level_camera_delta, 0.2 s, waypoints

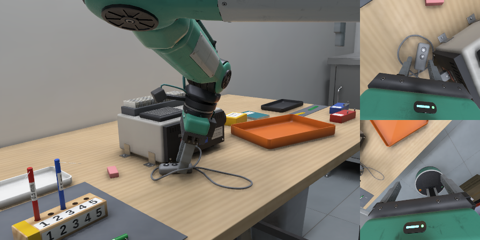R 401 28 771, 0 100 0, 98 0 20, 110. L -6 278 725, -29 95 8, -4 -10 99, 44. Camera 1103, -1 24 97, 100 4 0

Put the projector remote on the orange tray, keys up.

R500500500500500500500 L500506500500501500501
